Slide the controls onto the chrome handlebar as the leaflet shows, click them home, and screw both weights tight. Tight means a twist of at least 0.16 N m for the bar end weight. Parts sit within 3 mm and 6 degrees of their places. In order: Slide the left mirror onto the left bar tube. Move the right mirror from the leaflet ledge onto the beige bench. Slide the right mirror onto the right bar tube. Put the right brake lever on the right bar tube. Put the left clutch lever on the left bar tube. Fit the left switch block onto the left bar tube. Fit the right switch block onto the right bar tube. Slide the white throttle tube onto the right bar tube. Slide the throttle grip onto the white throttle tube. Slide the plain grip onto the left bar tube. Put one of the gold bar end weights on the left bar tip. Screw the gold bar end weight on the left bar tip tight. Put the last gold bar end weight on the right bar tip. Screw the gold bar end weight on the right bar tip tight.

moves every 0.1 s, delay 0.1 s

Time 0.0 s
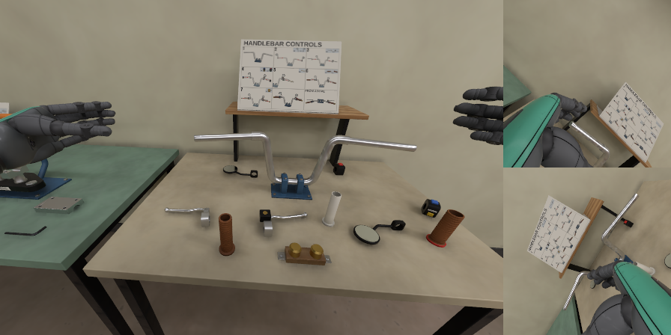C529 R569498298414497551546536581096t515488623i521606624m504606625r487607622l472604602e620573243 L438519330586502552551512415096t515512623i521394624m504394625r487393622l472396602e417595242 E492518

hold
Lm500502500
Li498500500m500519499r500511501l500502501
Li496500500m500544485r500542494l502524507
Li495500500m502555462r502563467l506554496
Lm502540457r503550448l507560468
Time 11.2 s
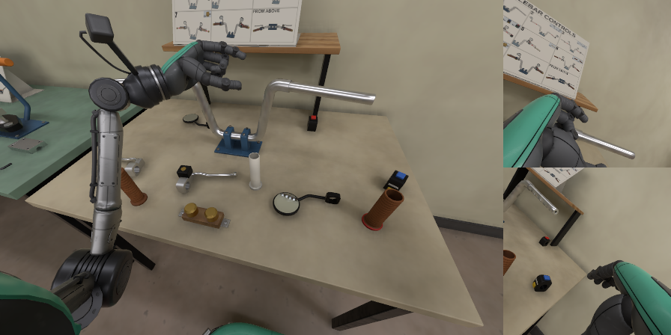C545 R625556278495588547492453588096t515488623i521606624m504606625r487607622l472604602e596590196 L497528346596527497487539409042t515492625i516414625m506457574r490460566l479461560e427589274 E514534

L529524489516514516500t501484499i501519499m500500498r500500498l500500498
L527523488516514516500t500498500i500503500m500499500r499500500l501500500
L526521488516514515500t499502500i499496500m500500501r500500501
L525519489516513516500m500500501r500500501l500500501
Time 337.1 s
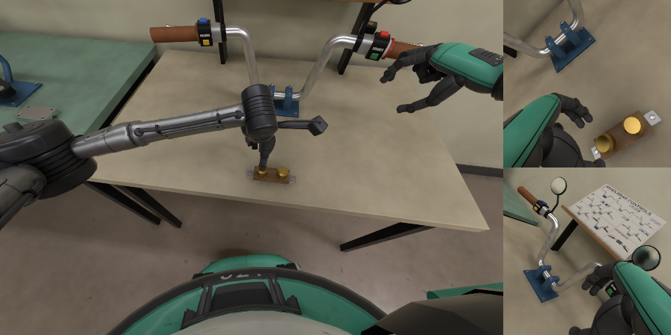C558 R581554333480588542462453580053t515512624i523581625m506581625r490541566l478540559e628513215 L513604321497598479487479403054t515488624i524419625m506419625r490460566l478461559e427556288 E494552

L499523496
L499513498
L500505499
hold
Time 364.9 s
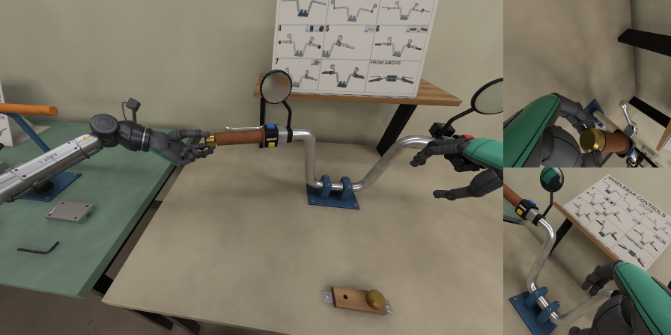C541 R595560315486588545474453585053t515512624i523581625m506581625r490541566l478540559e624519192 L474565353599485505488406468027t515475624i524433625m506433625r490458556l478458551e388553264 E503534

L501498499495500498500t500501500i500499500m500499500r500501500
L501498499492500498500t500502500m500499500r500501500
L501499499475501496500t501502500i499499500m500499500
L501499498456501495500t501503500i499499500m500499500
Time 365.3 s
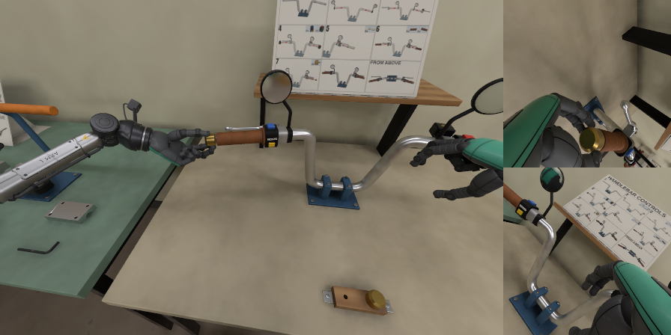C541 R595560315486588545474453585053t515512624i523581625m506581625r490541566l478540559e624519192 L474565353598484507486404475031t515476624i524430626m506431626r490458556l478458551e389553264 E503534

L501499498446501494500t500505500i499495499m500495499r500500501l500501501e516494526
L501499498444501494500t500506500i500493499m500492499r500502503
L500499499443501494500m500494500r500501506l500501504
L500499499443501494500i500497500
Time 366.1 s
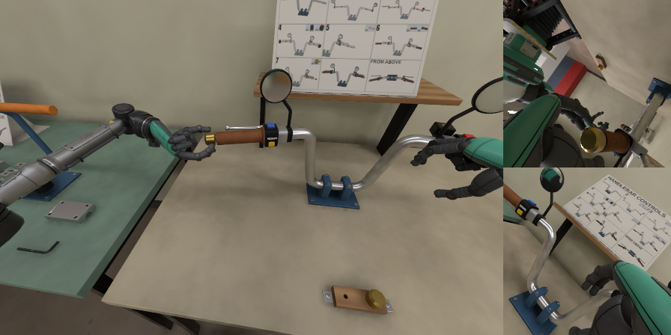C541 R595560314486588545474453585053t515512624i523581625m506581625r490541566l478540559e624519191 L474564352596495526474470592046t515483624i523422625m506423625r490460563l479461558e404552282 E503534

L500499500443500494500r500500502
L500499501443500493500r500500502
L500499501444500493500e498510494
L499499501444500494500
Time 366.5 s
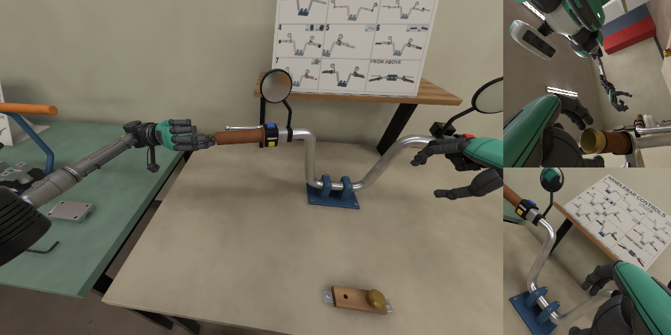C541 R595560314486588545474453585053t515512624i523581625m506581625r490541566l478540559e624519191 L474564353597508525475548584046t515483624i524423625m507423625r490460565l479461560e408557284 E503534

L499500501443500494500
L500501501443500493500
L499500502444500493500
L499500502444500494500
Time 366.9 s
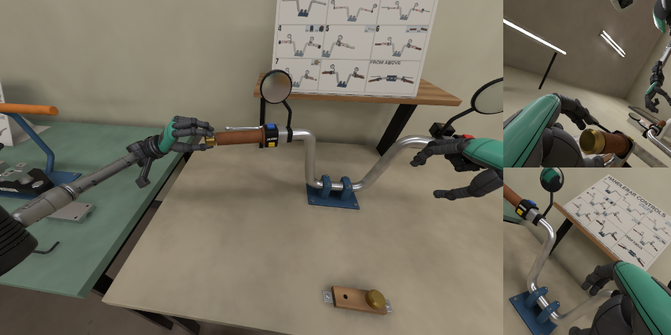C541 R595560315486588545474453585053t515512624i523581625m506581625r490541566l478540559e624519192 L474564353598516514481595524046t515483624i524423625m507423625r490460566l479461560e403560278 E503534

L499501501443500494500
L500502500443499494500e473485477
L500502500443499494500
L500502500447500495500
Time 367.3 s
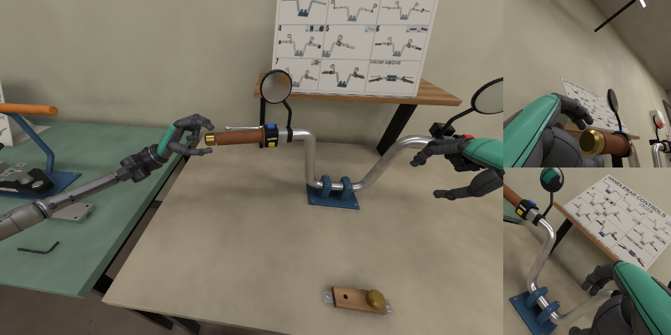C541 R595560315486588545474453585053t515512624i523581625m506581625r490541566l478540559e624519192 L474564353599513501489584447046t515483624i524423625m507423625r490460566l479461560e394558269 E503534

L500502500466500497500
hold
L500500500498499501500
hold
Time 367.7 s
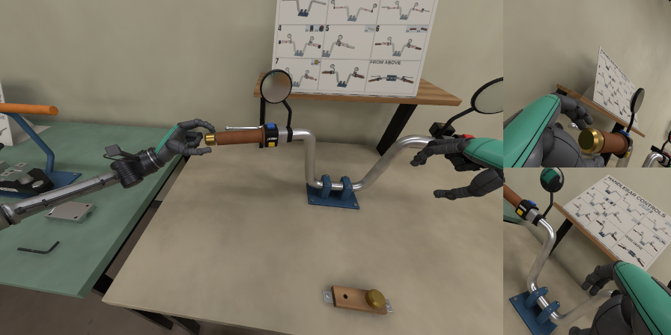C541 R595560315486588545474453584053t515512624i523581625m506581625r490541566l478540559e624519192 L474564353600507496493549413046t515483624i524423625m507423625r490460566l479461560e388552264 E503534

L500499499500500500500
Lt500497500i500502500m500503500
L500500500502500501500t500495500i500504500m500505500
L500501501504501502500m500505500
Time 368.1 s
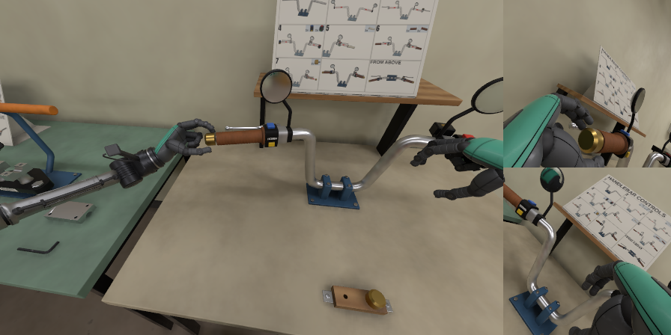C541 R595560315486588545474453585053t515512624i523581625m506581625r490541566l478540559e624519192 L474564353600507496493549413043t515482624i524424625m507424625r490460566l479461560e388552264 E503534

L500500501505501501500t500496500i500504500m500505500
L500500500505500500500t500496500i500504500m500505500
L500500500505500500500m500505500
L500499499508500501500t499496500i500504500m500502500
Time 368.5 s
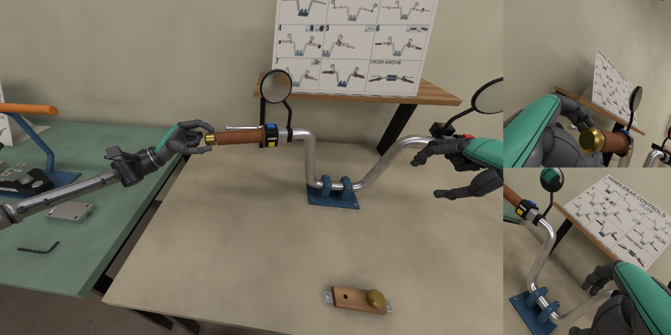C541 R595560315486588545474453585053t515512624i523581625m506581625r490541566l478540559e624519191 L474564353600509496492554416033t516478624i524429625m507430625r490460566l479461560e388552265 E503534

L501498499525500503500t499501500m500500499
L501498499544500505500t499500500i500499500m500502499
L501499499555500506500t500490498i500502499m499506498r500500499l500500499
L500499499557500506500t502480495i499507498m499510497r500500497l500500497
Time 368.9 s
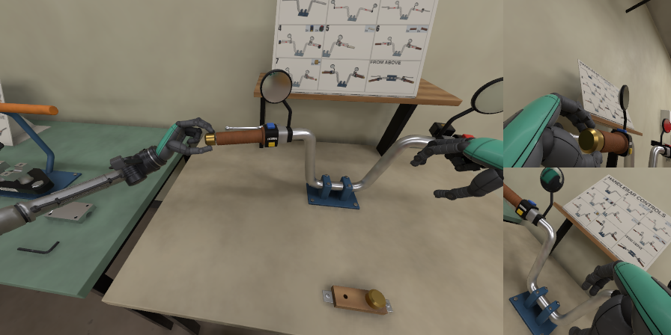C541 R595560315486588545474453585053t515512624i523581625m506581625r490541566l478540559e624519192 L474564353599514500489578439032t515478625i524431625m507431625r490460566l479461560e392556268 E503534

L500499498557500505500t502473492i499511498m499512496e525507524
L500499498557500505500t501475492i499511498m500512496r500500497l501500497
L501499498558501506500m500513495r500500497l501499497
L501499498558501507500
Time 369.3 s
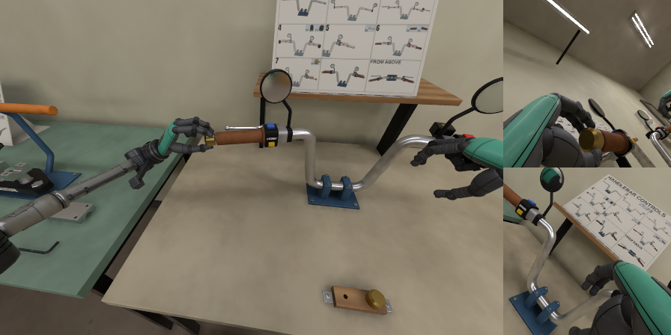C541 R595560314486588545474453585053t515512624i523581625m506581625r490541566l478540559e624519191 L474564353598516513482597514027t517474624i524433625m505432625r490460563l479461557e402560276 E503534

L501499498557500507500i498510497r500500497l500500498
L501500498557500506500t500475492l500500498
L501500499557500506500m500513496r500499497l500500498
L501500499557500507500
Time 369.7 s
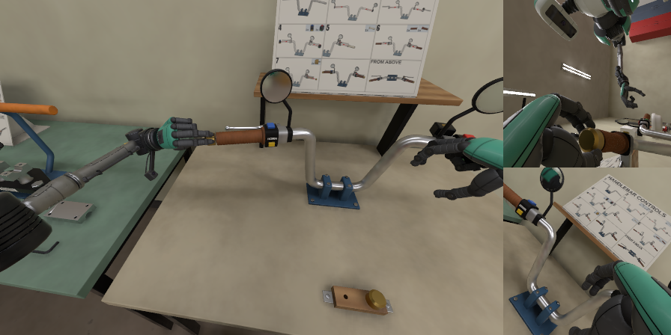C541 R595560314487588545474453585053t515512624i523581625m506581625r490541566l478540559e624519191 L474564353597509524475555580027t517475624i524433625m506433625r491460559l479460554e409557283 E503534

L501500499558500507500e487485497
L501500499558500507500r499499498l500499499
L501500500557500506500
L501500500557500506500
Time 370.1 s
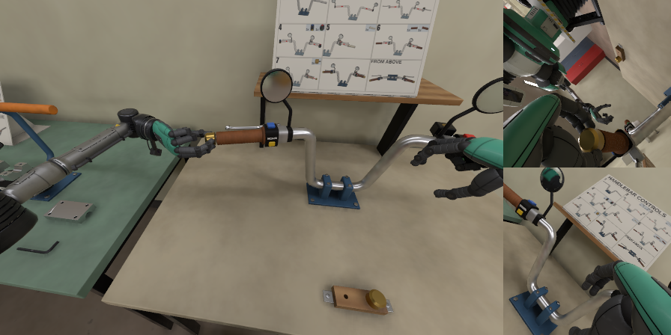C541 R595560314486588545474453585053t515512624i523581625m506581625r490541566l478540559e624519191 L474564353596496526474477594027t517475624i524433625m506433625r490459557l479460552e405552283 E503534

L501500500557500506500
L501500500557499506500t499475491r500499499l500499499
L501500500557499506500
L501499500557499506500
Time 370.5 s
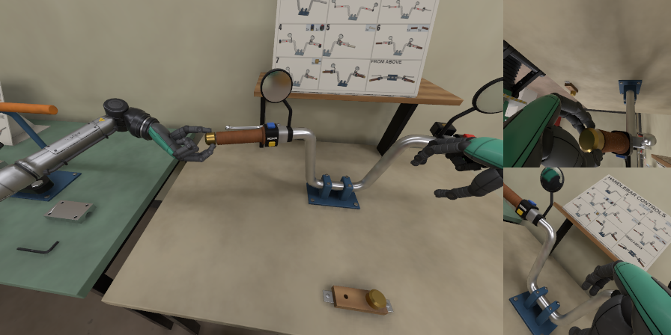C541 R595560314486588545474453585053t515512624i523581625m506581625r490541566l478540559e624519191 L474565353597485517480410538027t517475624i524433625m506433625r490458556l478459551e394551272 E503534

L501499500552500505500e483500476
L501499500544500504500t498475492
L501499499527500502500
L501499499
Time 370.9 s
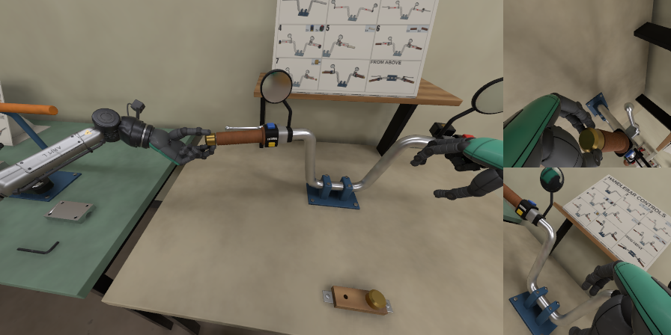C541 R595560315486588545474453585053t515512624i523581625m506581625r490541566l478540559e624519191 L474565353599485505487405472027t517474624i524432625m506433626r490457555l478458550e389552265 E503534

hold
L501499498499499499500
hold
hold
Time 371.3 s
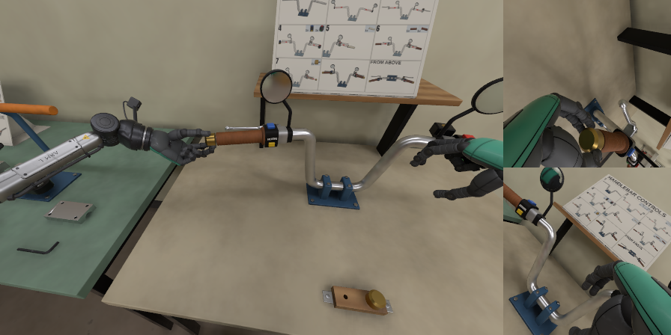C541 R595560315486588545474453585053t515512624i523581625m506581625r490541566l478540559e624519191 L474565353599485505488406468027t516474624i524432625m506432626r490457555l478458550e388552264 E503534

L502499499498500498500t498482495i499508498m500510497
L502499499496500497500t499494499i500503500m500503499
L502499498495500497500t500501500i500499500m500499500
L502499498491500498500i500499500m500499500
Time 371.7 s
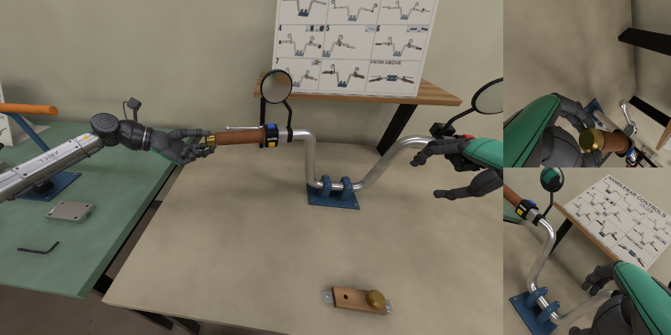C541 R595560315486588545474453585053t515512624i523581625m506581625r490541566l478540559e624519191 L474565353599485505487406469028t516475624i524432625m506432626r490457555l478458550e388552264 E503534

L502499498474500496500t500502500i499498500m500498500
L502499498455500494500t500502500i499498500m500498500
L501499499445500493500t500506500i500495500m500494500r500501502l500501501
L500499499443501494500t500507500i500492500m500493500l501503503
